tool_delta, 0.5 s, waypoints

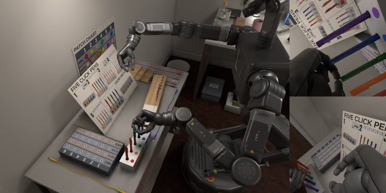R -72 637 842, 33 53 -78, -94 17 -29, 4, tips 15 33 124, 16 61 125, 6 43 75, -10 40 66, -21 39 60. L -47 757 562, -78 19 -60, 60 -2 -80, 0, tips 18 -37 106, 19 -54 108, 7 -45 64, -10 -42 57, -22 -41 52. Base. Camera 1695, 0 70 71, 100 0 0

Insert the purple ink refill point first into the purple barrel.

R500500500500500500501t500500500i500500500m500500500r500500500l500501499 L500500500500500500503t500503500i499493500m500501509r500502507l500500504
